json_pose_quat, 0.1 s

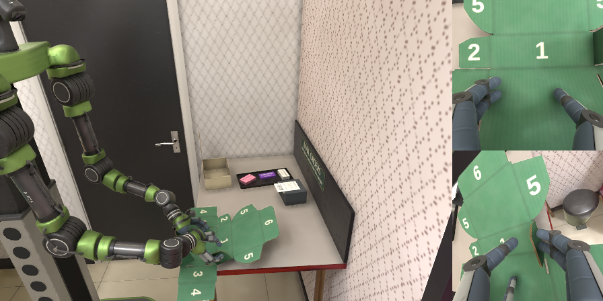R 620 -115 939, 62 30 -72, -7 -90 -44, 30, tips 0 -24 146, 12 23 147, -12 24 147. L 550 26 883, 72 0 -70, -9 -99 -9, 85, tips 0 52 146, 12 -50 147, -12 -50 147. Base. Camera 693 -974 1797, -2 89 -45, 100 -2 -6
{"right": {"position": [0.620, -0.115, 0.939], "rotation": [0.200, -0.923, 0.105, -0.312], "gripper": 0.030, "thumb": [0.000, -0.024, 0.146], "index": [0.012, 0.023, 0.147], "middle": [-0.012, 0.024, 0.147]}, "left": {"position": [0.550, 0.026, 0.883], "rotation": [0.023, -0.919, 0.058, -0.388], "gripper": 0.085, "thumb": [0.000, 0.052, 0.146], "index": [0.012, -0.050, 0.147], "middle": [-0.012, -0.050, 0.147]}, "base": [0.000, 0.000, 0.000]}

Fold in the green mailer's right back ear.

{"right": {"position": [0.617, -0.089, 0.936], "rotation": [0.191, -0.925, 0.092, -0.315], "gripper": 0.029, "middle": [-0.012, 0.022, 0.146]}, "left": {"position": [0.551, 0.028, 0.872], "rotation": [0.041, -0.921, 0.063, -0.383], "gripper": 0.089, "thumb": [0.000, 0.055, 0.146], "index": [0.012, -0.051, 0.147], "middle": [-0.012, -0.051, 0.147]}}
